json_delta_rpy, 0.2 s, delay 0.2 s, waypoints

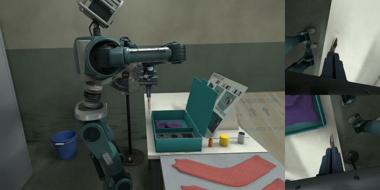R 312 -12 976, 0 2 -100, -97 25 0, 2. L 377 192 975, 0 -1 -100, 96 -28 0, 3. Base. Camera -21 -1085 1309, 25 93 -28, 96 -27 -3

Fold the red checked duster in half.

{"right": {"position": {"x": 1.0, "y": -0.6, "z": -0.2}, "rotation": {"roll": 0.3, "pitch": 0.2, "yaw": 0.3}, "grip": 0.03}, "left": {"position": {"x": 1.0, "y": 0.6, "z": -1.2}, "rotation": {"roll": 0.3, "pitch": -0.2, "yaw": 0.9}}, "base": {"forward": 0.3, "left": 0.4, "turn_left": 0.0}}
